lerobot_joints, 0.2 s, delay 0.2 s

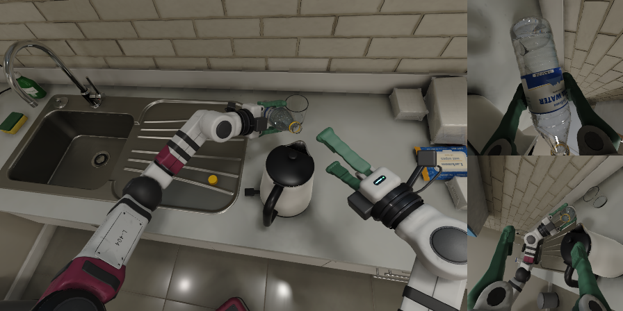R joints 75 -6 30 -100 63 4, 576 196 335, 11 97 -23, 21 -25 -95, 100. L joints 31 49 61 -113 41 90, 648 417 183, 88 -7 -46, 45 40 80, 58. Torso joints 839. Camera 332 88 741, 21 47 -86, 81 -58 -12
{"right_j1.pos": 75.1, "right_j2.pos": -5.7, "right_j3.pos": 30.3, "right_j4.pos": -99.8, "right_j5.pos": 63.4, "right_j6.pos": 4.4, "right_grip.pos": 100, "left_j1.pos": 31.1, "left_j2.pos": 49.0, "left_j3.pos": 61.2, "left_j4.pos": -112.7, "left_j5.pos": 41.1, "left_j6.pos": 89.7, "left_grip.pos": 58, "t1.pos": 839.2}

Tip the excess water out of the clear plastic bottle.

{"right_j1.pos": 74.9, "right_j2.pos": -5.6, "right_j3.pos": 31.0, "right_j4.pos": -100.0, "right_j5.pos": 63.6, "right_j6.pos": 4.8, "right_grip.pos": 100, "left_j1.pos": 29.9, "left_j2.pos": 49.5, "left_j3.pos": 66.7, "left_j4.pos": -121.4, "left_j5.pos": 39.7, "left_j6.pos": 92.0, "left_grip.pos": 56, "t1.pos": 839.3}
